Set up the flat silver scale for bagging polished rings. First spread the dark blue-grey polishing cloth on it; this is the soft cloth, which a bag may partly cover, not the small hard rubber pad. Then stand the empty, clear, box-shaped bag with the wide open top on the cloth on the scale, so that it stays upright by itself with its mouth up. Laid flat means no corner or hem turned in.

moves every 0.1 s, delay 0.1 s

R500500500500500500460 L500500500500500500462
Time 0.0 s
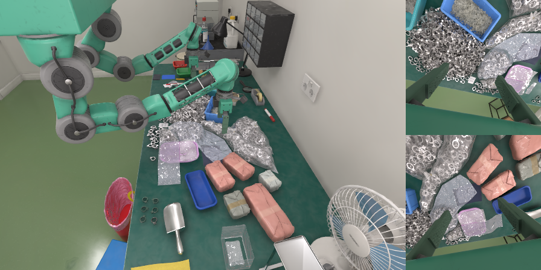C541 R522651442500600500510500401104e439608402 L488642531500600500510500400104e404615507

R500504486500500500460 L503508488500504500500
R500510465500500500460 L507519469500510500500e496511497
R500515447e491506489 L510529451500514500500e496512496
R500516441500500500460e492502489 L511531445500516500500e497511496
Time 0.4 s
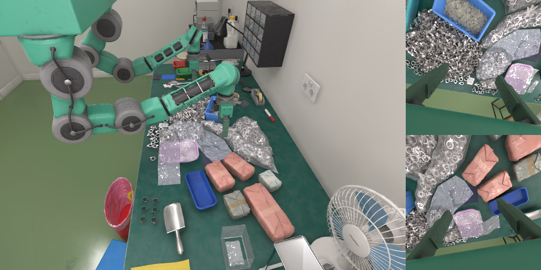C541 R522654434500600500510500401095e437610400 L490646524500600500502500400103e403617507

R500514442500500500460 L513527445500517500500
R500512441500500499460 L514522445499518499500
R500510440500500499466 L513518443499518499500
R500508440 L513515442499518500500
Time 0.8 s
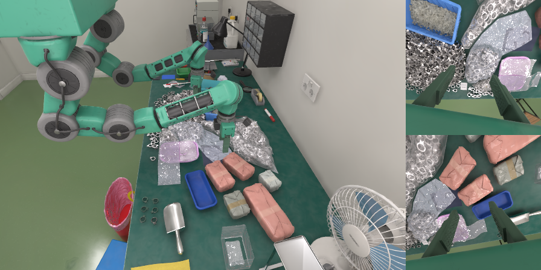C541 R522659411500600501510500401060e431612393 L495657502500600500479500402071e404621506

R500509441 L514514441500518500500e517503492
R501509442e497500494 L514515441500518500500e518502490
R500513442e499498494 L513518442499518499500e519503488
R500515441 L513521443499517499500
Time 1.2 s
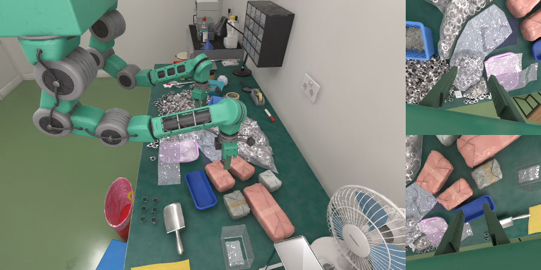C541 R522662388500600501510501401039e429613389 L500663479499600501456501410066e410623503

R500516443 L513525447499515499500
R500518444 L512530450499511500500
R501519446 L511534454499509500500
R500521447 L510536456500508500500
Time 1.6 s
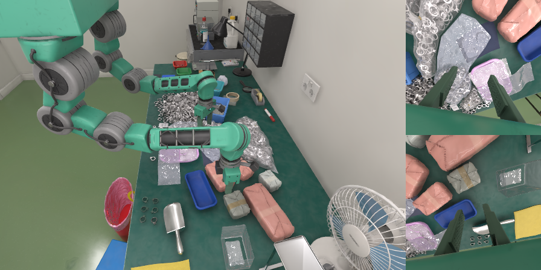C541 R522669366500600501510501401039e429614385 L504673458499600500440500420066e418625497

R500521448 L510537456500507499500
R500521448 L511537456499507499500
R500516460499500500500 L509528467499505499500
R500508479 L505514483499503499500
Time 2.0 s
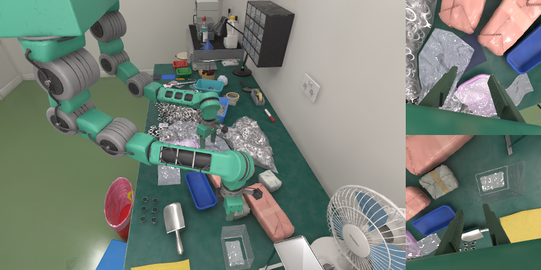C541 R522677345500600501510501401039e433616380 L508688441499600501432500427066e426627490

hold
hold
hold
hold
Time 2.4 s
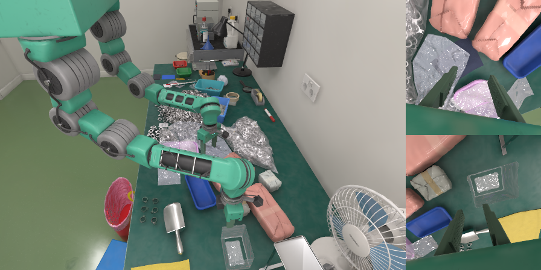C541 R522678343500600500510500401039e434616378 L508690439500600500431500428066e427627488

hold
R501500500 L501500501
hold
hold
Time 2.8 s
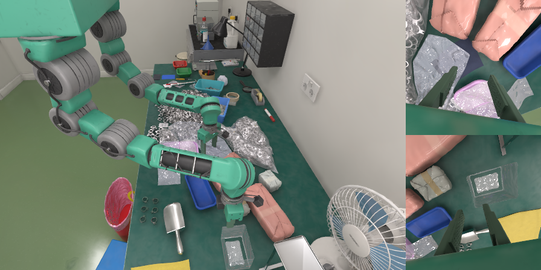C541 R522678343500600500510500401039e434616378 L509689439500600500431500428066e427627488

hold
hold
R507512502 L493516494500501500500
R514524503 L487532488500502500500
R514532503 L487543488
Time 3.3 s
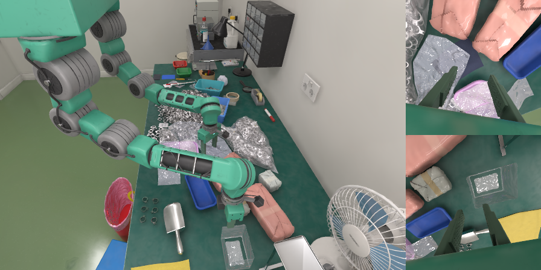C541 R523679343500600500510500401039e435616378 L508691438501600500431500428066e427627488

R511531502 L493540493500501500500
R506531501 L498533498
R503530501 L499524500
R500531500 L500516500
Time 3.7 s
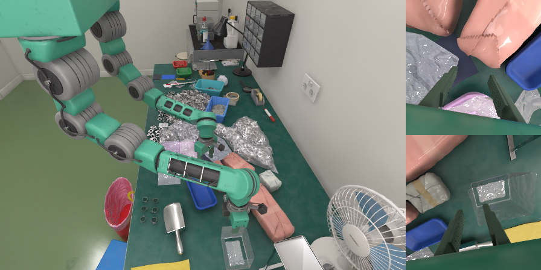C541 R528691344500600500510500401039e440619377 L505706435500600500430500429066e426630486

R500529500 L500512500
R500519500 L500507500
hold
hold
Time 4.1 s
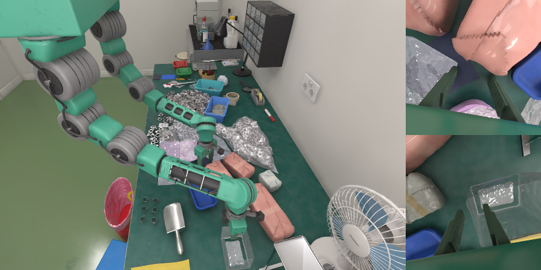C541 R527702344500600500510500401039e441622376 L505711435500600500430500429066e427631486

hold
hold
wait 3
R500500500500500500460 L499504501500500501460
L499506501500500501460
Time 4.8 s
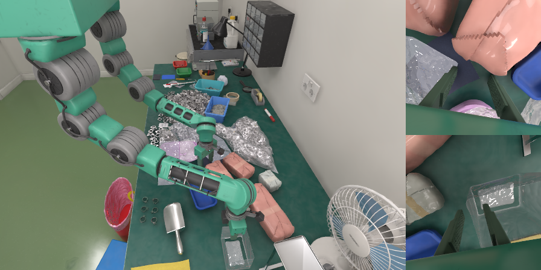C541 R528702344500600500510500401039e440622377 L505711435501600500430501429066e427631486

L499507501500500500460
L499508501
L498509500499501501460
L496509499498501502460
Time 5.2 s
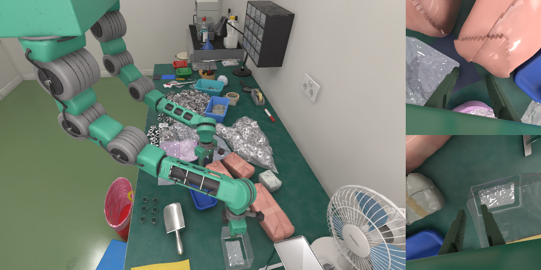C541 R528702344500600500510500401028e440622377 L506712435502600501430502429054e427631486

L495509498498501502460
L495509499499500501460
L495508499499500501467
hold
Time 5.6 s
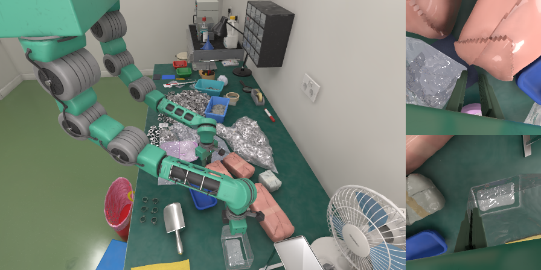C541 R528702344500600500510500401001e440622377 L506713435502600501430502429020e427631486

hold
hold
L497503499500500501500
hold
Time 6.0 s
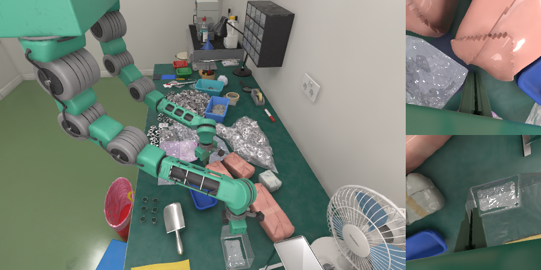C541 R528702344500600500510500401001e440622377 L505714435501600500429501429001e427631486

hold
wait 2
R498501499
hold
hold
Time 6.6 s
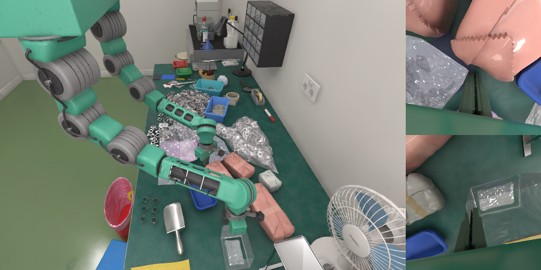C541 R528702344500600500510500401001e440622377 L505714435501600500429501429001e427631486

hold
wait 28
R499490499 L494496500
R499480499 L492488500
R499474499 L492482501
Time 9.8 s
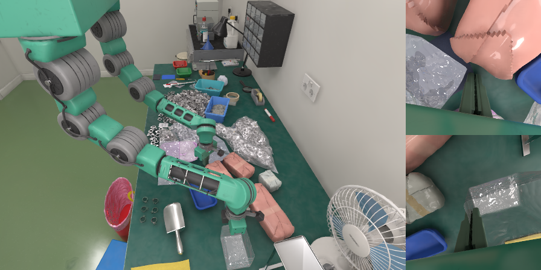C541 R527700343500600500510500401001e440622377 L504713435500600500429501429001e427631486

R498474500 L493481501
R497469499 L494481501
R493465499 L493480500
R489460500 L492477499
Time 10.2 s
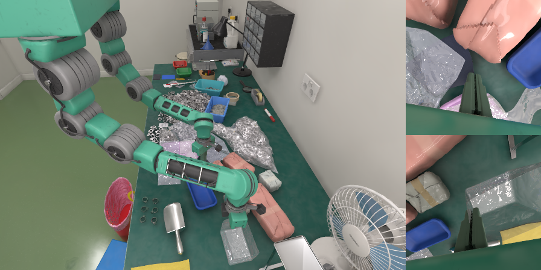C541 R526689343501600500510500401001e438620377 L502706436500600500429500429001e424632488

R486459504 L490475499
R485462516 L490472497
R486469530 L490472497
R488480543 L490471494
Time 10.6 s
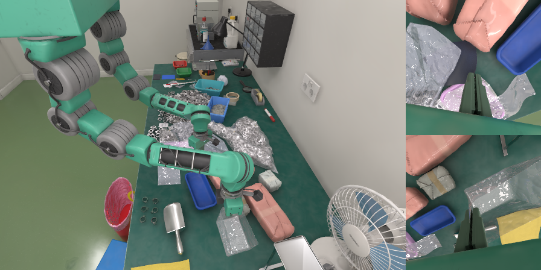C541 R521674347501600500510499401001e433617379 L498696435500600500429500429001e421631490

R490486550 L489470491
R491490553 L490470485
R492490553e486498511 L491469482
R492490552e487496509 L492467480e502492495
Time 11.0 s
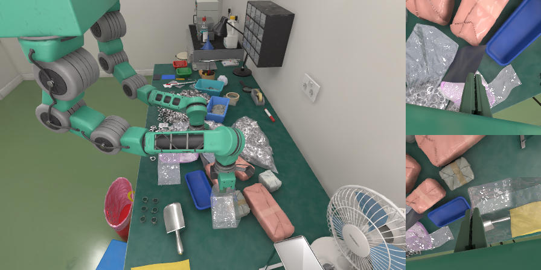C541 R517668366501600499510499401001e426617384 L494684431500600500429500429001e419629489

R492490552 L493462480
R492491552501499500500 L495458486
R492490552e495507506 L497456497e504482496
R492490553e498508503 L500467522e496486509
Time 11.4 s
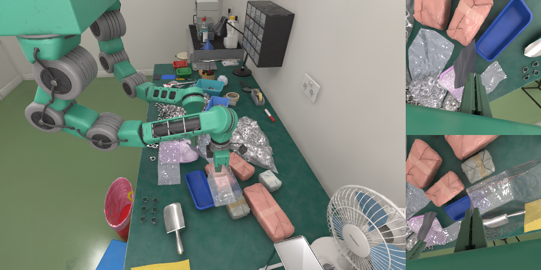C541 R514664386501600499511499401001e421616388 L492669424501600500429500429001e421625485

R491490553 L501481546
R491490553 L502491560500501501500
R492491549 L502493561
R495494532 L503493560
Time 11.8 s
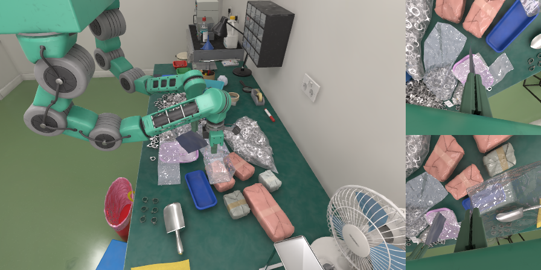C541 R511660407500600500511500401001e420618390 L492661441500600499429500430001e417622492

R498497514 L503493561
L503494561501501500500
L503494561
L504494562
